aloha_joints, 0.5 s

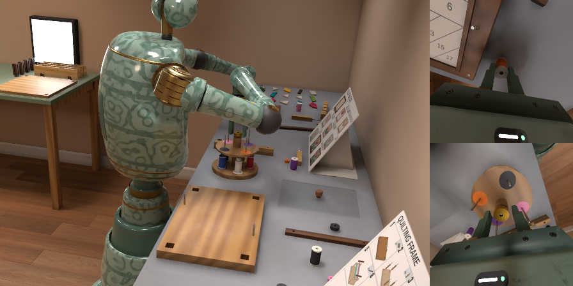R joints 77 9 -80 110 120 -130 -83, 352 22 158, 1 -1 -100, -74 67 -1, 44. L joints 77 53 -88 46 116 -86 7, 530 541 46, -1 0 -100, -17 -99 0, 25. Torso joints 333. Base. Camera -117 -1552 778, 22 90 -38, 98 -21 6
[1.352, 0.928, -1.531, 0.796, 2.025, -1.501, 0.126, 0.23, 1.349, 0.150, -1.395, 1.919, 2.101, -2.271, -1.455, 0.40, 0.333, 0.000, 0.000, 0.000]

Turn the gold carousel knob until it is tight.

[1.350, 0.926, -1.532, 0.793, 2.025, -1.501, 0.125, 0.20, 1.300, 0.135, -1.349, 1.914, 2.132, -2.373, -1.752, 0.36, 0.332, 0.000, 0.000, 0.000]
